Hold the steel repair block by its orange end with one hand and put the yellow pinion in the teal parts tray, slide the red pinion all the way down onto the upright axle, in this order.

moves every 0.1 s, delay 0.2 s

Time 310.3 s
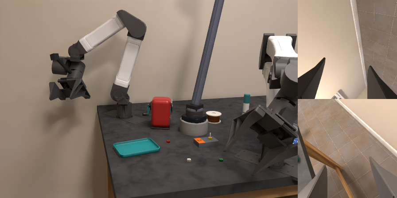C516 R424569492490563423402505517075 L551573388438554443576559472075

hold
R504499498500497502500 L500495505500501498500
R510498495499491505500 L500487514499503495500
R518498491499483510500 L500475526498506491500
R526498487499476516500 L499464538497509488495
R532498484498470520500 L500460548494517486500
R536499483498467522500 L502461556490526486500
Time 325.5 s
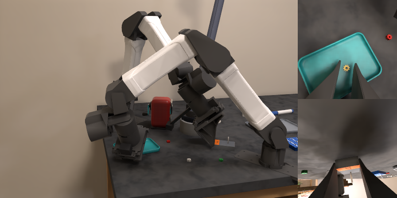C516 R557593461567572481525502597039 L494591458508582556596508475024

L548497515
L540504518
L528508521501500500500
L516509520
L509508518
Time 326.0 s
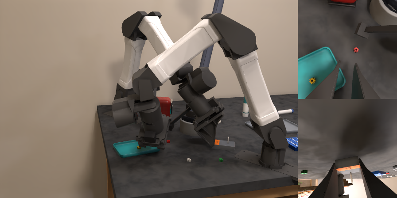C516 R557593461567572481525502597039 L513588465509582556596507473024

L504505512
hold
hold
hold
L502506503501500500500
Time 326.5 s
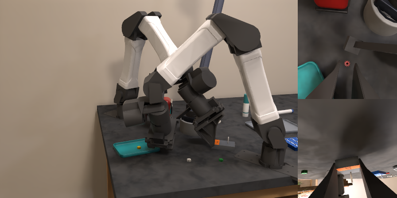C516 R557593461567572481525502597039 L516592471510582556596507473024

L504514506501500500497
L504516506
L503513505
L502508503
L501504502501500499500
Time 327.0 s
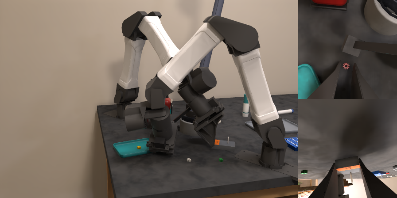C516 R557593461567572481525502597039 L517597472510582557596507473021

hold
L500502501500500499478
hold
L500501501500500500500
hold
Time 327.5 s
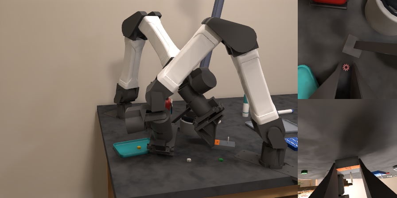C516 R557593461567572481525502597039 L517597473510581557596507473010

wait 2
L498492491499500500500
L496480481498501501500
L496468470498504503500
L499460460498508506500
L507454456499517511500
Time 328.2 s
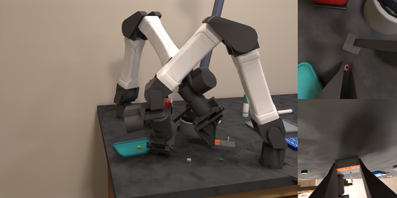C516 R557593461567572481525502597039 L517592469510582557596507472010

L515452457500525516500
L520455460498528520500
L521459466495528522500
L521466472491527523500
L522471476489526524500
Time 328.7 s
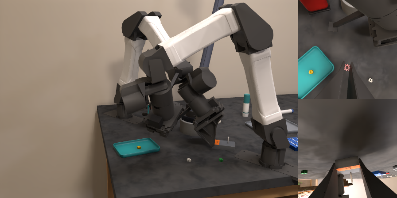C516 R557593461567572481525502597039 L521572449508585552578527443010

L523475481487526523500
L523478485486527522500
L521481487485526522500
L519482489484526522500
L519483492483526521500
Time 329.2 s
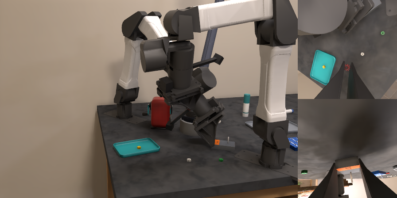C516 R557593461567572481525502597039 L531559440493594534533534412010

L520483494483527521500
L520485497483527520500
L520486501484527519500
L520489503484527518500
L521491505485529518500
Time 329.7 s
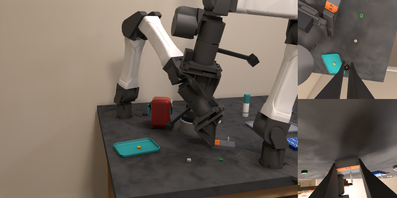C516 R557593461567572481525502597039 L541551437471594516484512402010

L521494508486530516500
L520497511488531514500
L521501512489533512500
L522505513489534510500
L522509514490535507500
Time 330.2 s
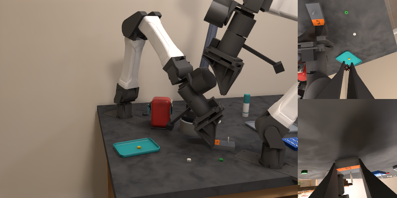C516 R557593461567572481525502597039 L551548441454588513442482420010

L521513514490535504500
L520516514489536502500
L518518513487536501500
L515520512485535500500
L514521511483534499500
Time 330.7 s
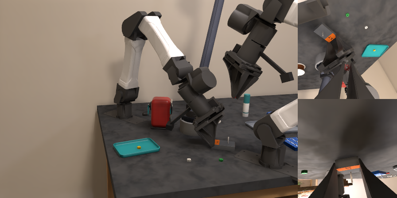C516 R557593461567572481525502597039 L561553448458587525412467467010

L512521510482532500500
L510521510481531501500
L508521509479530502500
L507522509478529503500
L504522509477527506500
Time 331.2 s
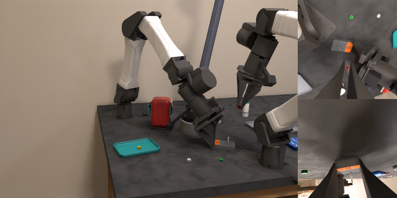C516 R557593461567572481525502597039 L567563455472594520410467527010

L501522510477526508500
L497523511476526511500
L495524512476525513500
L493524513477524513500
L493523513479522513500
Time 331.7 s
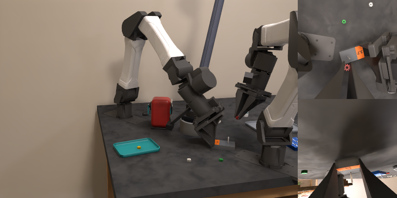C516 R557593461567572481525502597039 L568573460466594497436479574010

L494522510483517510500
L494521506488513508500
L494518503494507504500
L495514501497503502500
L497508501
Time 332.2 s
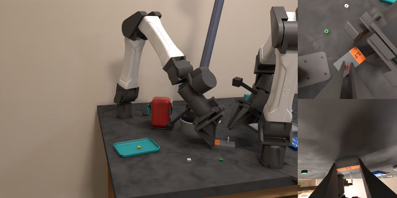C516 R557593461567572481525502597039 L565584464448584484462495592010

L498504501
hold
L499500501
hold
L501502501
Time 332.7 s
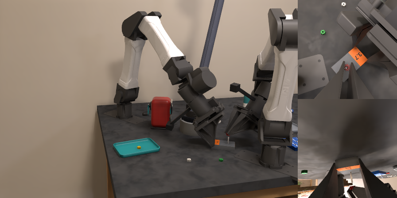C516 R557593461567572481525502597039 L564587464448584483463496593010

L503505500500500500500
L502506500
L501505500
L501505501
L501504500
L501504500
